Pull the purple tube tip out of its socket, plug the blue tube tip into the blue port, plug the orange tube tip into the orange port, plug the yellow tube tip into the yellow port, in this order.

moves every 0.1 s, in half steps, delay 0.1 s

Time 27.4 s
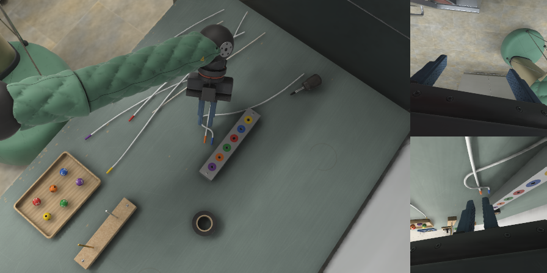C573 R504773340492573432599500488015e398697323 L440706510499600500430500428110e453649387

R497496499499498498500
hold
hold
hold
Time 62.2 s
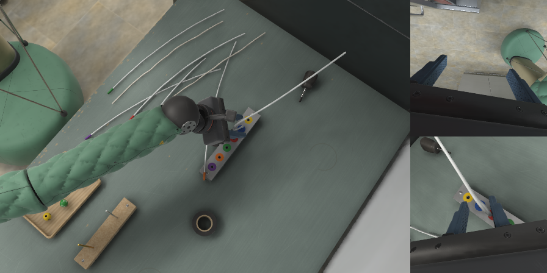C573 R527771339570571511516500401029e374725278 L440705510500600500430500428110e453649387

R497496499500500500485
hold
hold
R498496501500500500486
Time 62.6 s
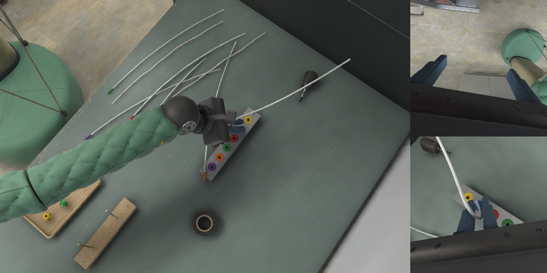C573 R527771339570571511516500401014e374725278 L440705510500600500430500428110e453649387

hold
hold
R496498500
hold
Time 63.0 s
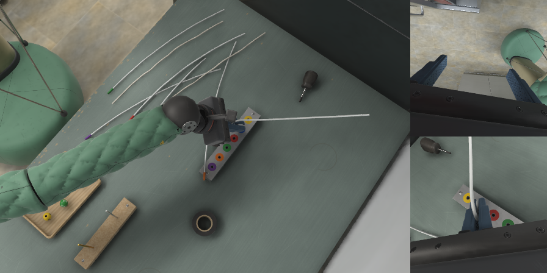C573 R527771339570571512516500401003e374725278 L440706510500600500430500428110e453649387

hold
R497500499
R497506499
R496510500
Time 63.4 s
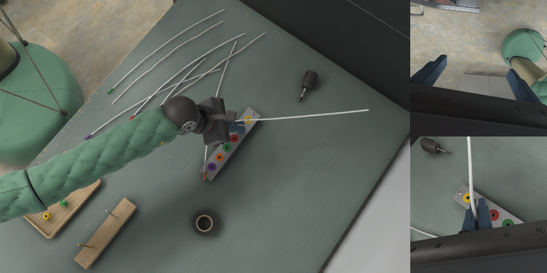C573 R527771339570571512516500401003e374725278 L440705510500600500430500428110e453649387

R496514500
R497516499e510514513
R497518499e510512513
R497518499e510512513
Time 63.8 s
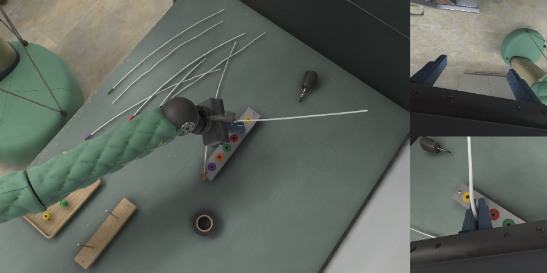C573 R527772339571570512516500401003e374726278 L440705510500600500430500428110e453649387

Re510514513
R500518500
R498516501
R500512500
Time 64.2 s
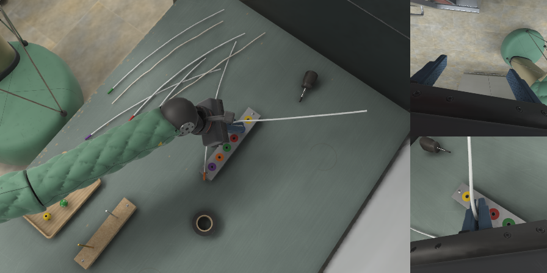C573 R527773339571569512516500401003e374726278 L440705510500600500430500428110e453650387

R500506500
R498500501
R497498499
R497496499
